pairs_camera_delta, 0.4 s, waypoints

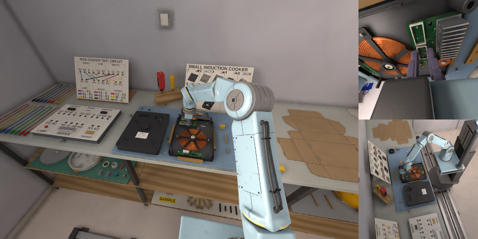R 54 21 793, 0 75 66, 16 -65 74, 17. Base. Camera 598, 0 -74 -67

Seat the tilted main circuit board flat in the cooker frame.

position x=+2 y=+1 z=+1 rotation rx=+0.0 ry=+0.0 rz=+0.0 grip=-17 | base forward=+0 left=+0 turn_left=+0.0
